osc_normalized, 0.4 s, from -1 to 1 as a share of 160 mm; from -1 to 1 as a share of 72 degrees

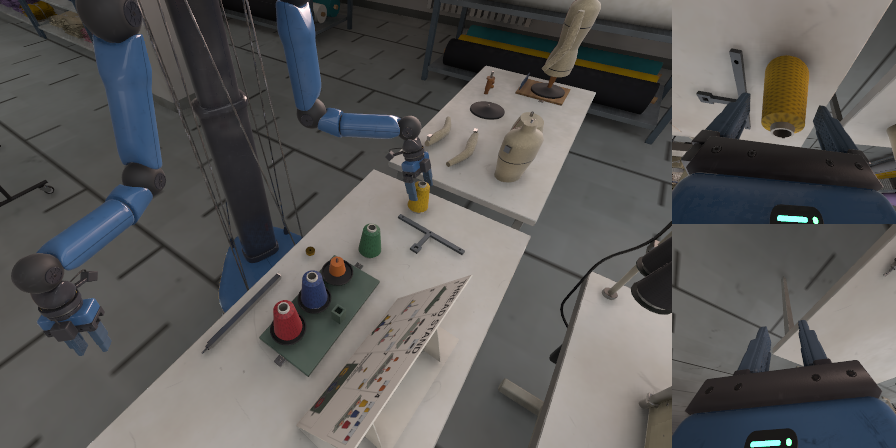R 434 -551 134, 19 -8 -98, 40 92 0, 40. L 420 461 87, 36 10 -93, -27 96 0, 89. Base. Camera 1010 -264 884, -57 36 -74, 55 84 -1

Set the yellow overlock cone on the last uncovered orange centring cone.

[0.000, 0.000, 0.000, 0.000, 0.000, 0.000, 0.14, 0.000, 0.001, -0.004, -0.003, 0.001, 0.000, 0.06, 0.000, 0.000, 0.000]
